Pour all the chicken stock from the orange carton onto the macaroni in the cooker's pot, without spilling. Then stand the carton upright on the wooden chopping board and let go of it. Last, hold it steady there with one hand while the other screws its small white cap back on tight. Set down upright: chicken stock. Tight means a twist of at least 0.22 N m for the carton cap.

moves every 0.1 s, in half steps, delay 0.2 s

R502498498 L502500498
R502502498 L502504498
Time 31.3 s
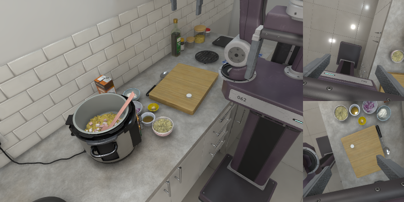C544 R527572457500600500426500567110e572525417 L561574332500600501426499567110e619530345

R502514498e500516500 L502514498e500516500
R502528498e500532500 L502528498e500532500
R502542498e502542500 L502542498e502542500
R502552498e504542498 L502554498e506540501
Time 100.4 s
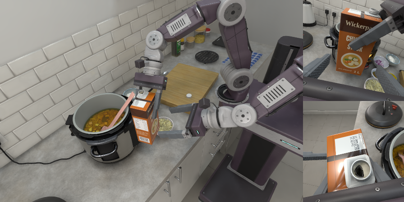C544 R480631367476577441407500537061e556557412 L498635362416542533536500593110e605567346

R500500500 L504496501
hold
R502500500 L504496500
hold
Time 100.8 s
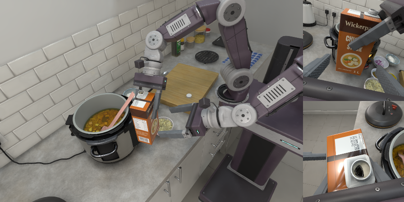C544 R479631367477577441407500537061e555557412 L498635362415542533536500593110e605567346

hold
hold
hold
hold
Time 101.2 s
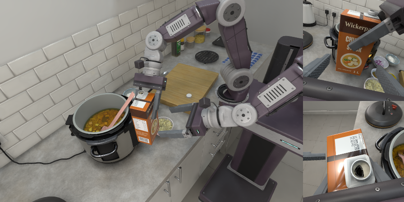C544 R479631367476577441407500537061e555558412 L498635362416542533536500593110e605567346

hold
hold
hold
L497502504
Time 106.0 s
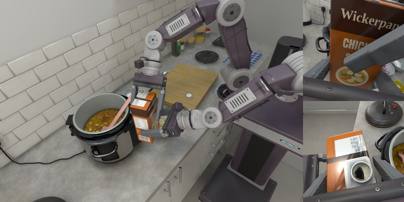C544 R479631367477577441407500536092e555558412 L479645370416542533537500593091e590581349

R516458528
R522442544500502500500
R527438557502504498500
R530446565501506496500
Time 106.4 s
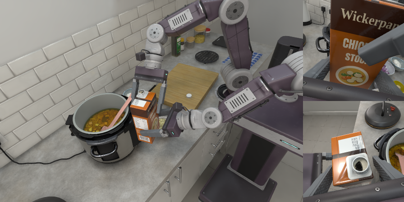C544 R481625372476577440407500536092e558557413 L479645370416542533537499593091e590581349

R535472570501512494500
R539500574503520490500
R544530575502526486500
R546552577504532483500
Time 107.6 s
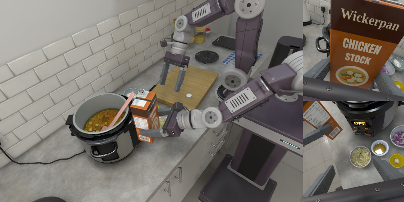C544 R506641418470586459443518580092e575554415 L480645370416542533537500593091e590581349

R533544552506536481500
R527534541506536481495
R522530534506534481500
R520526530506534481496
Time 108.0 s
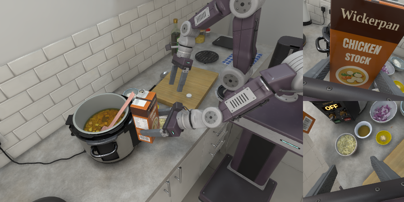C544 R513652431471591469468522592077e573555417 L480645370416542533537500593091e590581349

R518524528506536481500
R517522526506536483496
R519522524504534483500
R519522526504534483496
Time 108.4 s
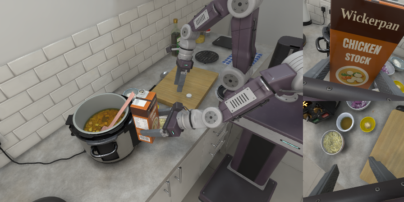C544 R516657437477595478496522598069e571555418 L480645370416542533537500593091e590581349

R522524528504534483500
R524526529504534483497
R528530531504536483500
R530532533506536483497
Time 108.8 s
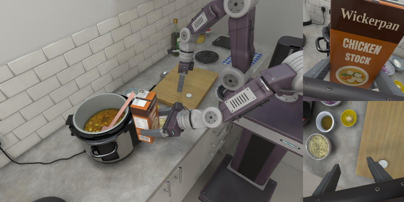C544 R520663443484598485523518596062e569555420 L480645370416542533537500593091e590581349

R532534532506534483500
R532536532504534483497
R532536532504534483500
R532534532506534483500
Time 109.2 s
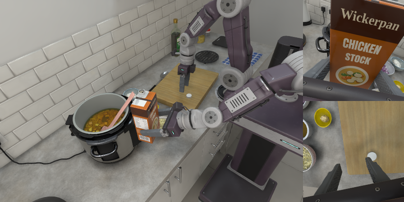C544 R526670450493599491548511587056e564556425 L480645370416542533537500593091e590581349

R530530529506530485500
R525524523504524487500
R518516516503518492500
R513510510501512496500
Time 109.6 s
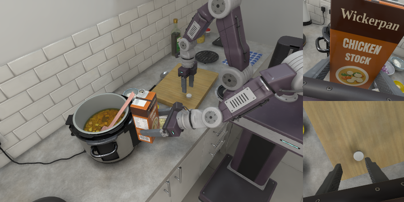C544 R532677456502600494568503573056e559559432 L480645370416542533537500593091e590581349

R507504505502506498500
hold
R502498498
hold
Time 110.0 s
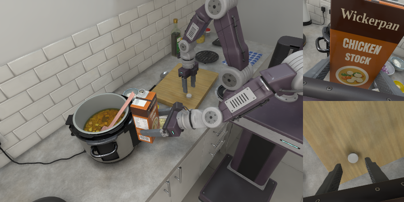C544 R534680459505600494574500568056e557560435 L480645370416542533537500593091e590581349

hold
hold
hold
R500498498
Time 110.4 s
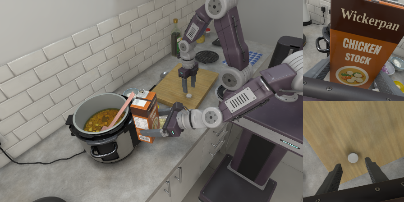C544 R534680458505600495574500568056e557560435 L480645370416542533537500593091e590581349

hold
hold
R502500498
R502508498
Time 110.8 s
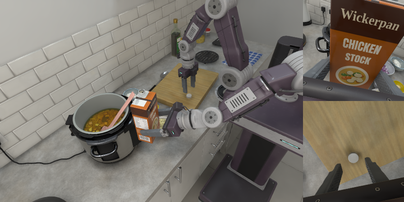C544 R534680458505600495574500568056e557560434 L480645370416542533537500593091e590581349

R504520498498498498500
R504534498496498497500
R502542498
R502540498
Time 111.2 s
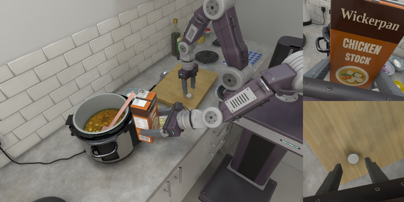C544 R534683458506600494573500568056e555561436 L480645370416542533537500593091e590581349

R502532498500500500500
R504522498
R502514500
hold
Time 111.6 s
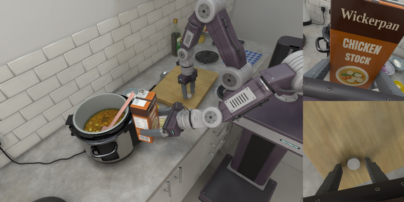C544 R534691458507599492573500568056e550566442 L480645370416542533537500593091e590581349

hold
hold
R502498498500500500460
R502498498500500500460
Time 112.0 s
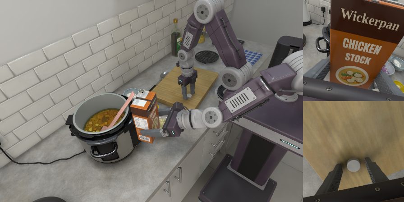C544 R534692458507599492573500568056e548567443 L480645370416542533537500593091e590581349

R502500498500500500460
R502500500500500500471
hold
hold
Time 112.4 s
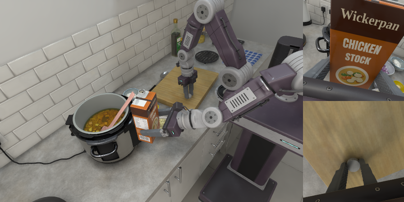C544 R534692458507599492573500568030e548567443 L480645370416542533537500593091e590581349

hold
hold
hold
hold
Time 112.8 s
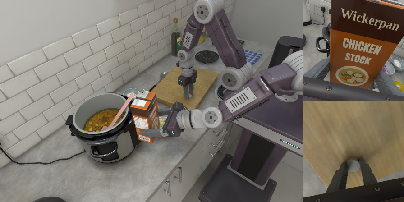C544 R534692458508599492573500568030e548567443 L480645370416542533537500593091e590581349

hold
hold
R502486498 L507502509500506500500
R502472500 L513504523500510500500
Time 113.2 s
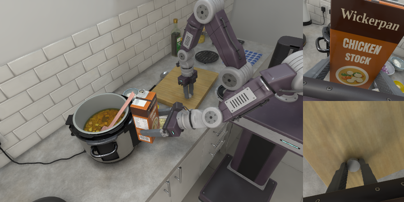C544 R534692458508599492573500568030e548567443 L480645370416542533537500593091e590581349

R502452504 L523510539502516500500
R501436508500498500500 L531514557502524500500
R500418516 L539518574500532500500
R499408522 L545520583500536500500
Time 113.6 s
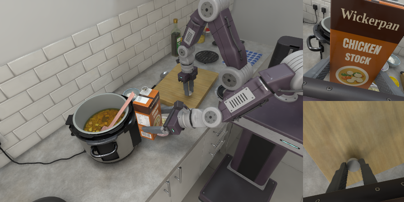C544 R534685459507599493573500569030e552564440 L482646376419542541545499589091e590581350

R499404528500498500500 L547522587500536500500
R500404532 L547522589502538500500
R500404534498498498500 L547522589502538500500
R498404534498498498500 L549522587500538500500
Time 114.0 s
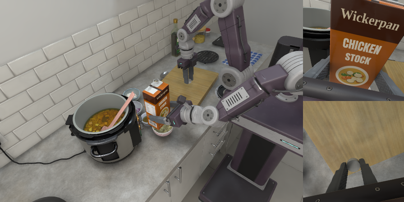C544 R534666464506600493572500570030e561558432 L491651394432542559565500576091e588583352

R498404534500498498500 L549522585500536500500
R500406532 L549522585502536500500
R499416528500498500500 L548522583502538500500
R499428524 L548522583500538500500
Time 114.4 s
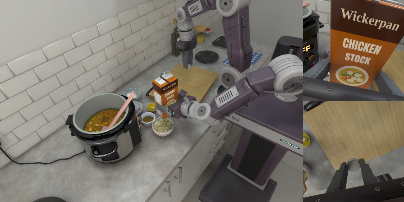C544 R533646471507599493571500571030e565557428 L501656413450542575583500555091e585587356

R500448518500498498500 L548522583500536500500
R501466512500498498500 L550522582500536500500
R503482506 L550522580502536500500
L548522579502536500500
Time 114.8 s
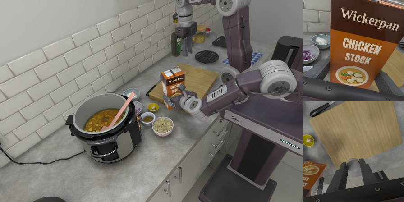C544 R533632476507599493570500571030e565557429 L511661431472543586595499531091e582595362

L543524571500532502500
L536526560500526502500
L526528547502518500500
L519532536502512500500
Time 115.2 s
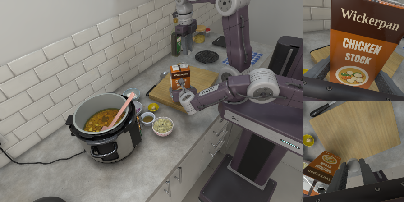C544 R533631477508599493570500572030e565557430 L520666448494543590600500506091e579607370

L509530523
L504526514
L501520506
L500512502
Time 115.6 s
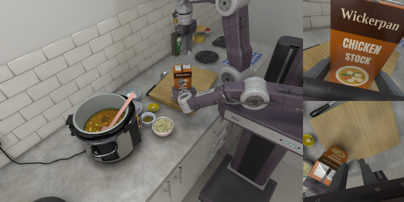C544 R533631477508599493570500572030e565557430 L523673456502542591600500498091e578619374

L500506500
hold
hold
hold
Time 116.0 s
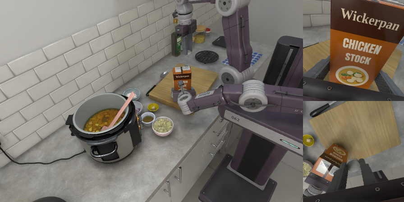C544 R533631477508599493570500572030e565557430 L523676457501542591600500499091e578622375

hold
hold
L501498496
hold
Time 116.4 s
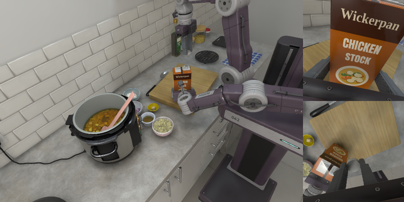C544 R533631477508599493570500572030e565557430 L523676457501542591600500499091e578622375

L501498496
hold
hold
L504500498
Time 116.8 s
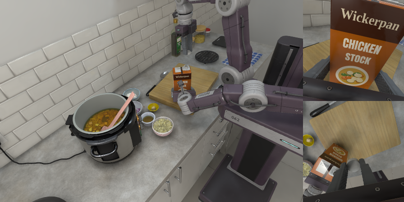C544 R533631477508599493570500572030e565557430 L523676456501542591600500499091e578622375

L504504498
L502506498
L501508496
L502498498
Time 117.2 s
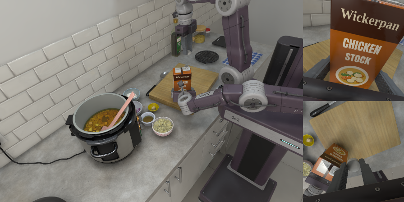C544 R533631477508599493570500572030e565557430 L523676456501542591600500499091e578623375

hold
L502498498
hold
hold
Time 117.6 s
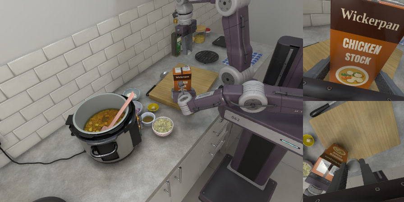C544 R533631477508599492570500572030e565557430 L523676456501542591600500499091e578623375

hold
L501498496500500500519
hold
hold
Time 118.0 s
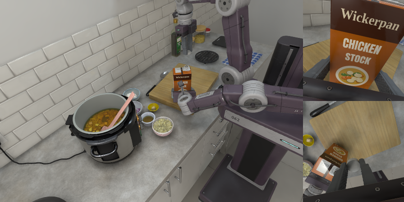C544 R533631477508599493570500572030e565557430 L523676456501542591600500499091e578623375

hold
hold
hold
hold
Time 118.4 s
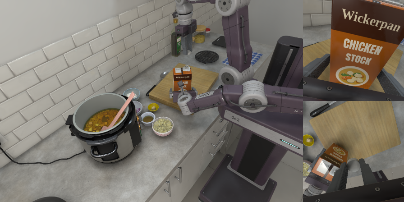C544 R533631477508599493570500572030e565557430 L523676456501542591600500499110e578623375

L503496492
L502492484
L501486474
L502482464
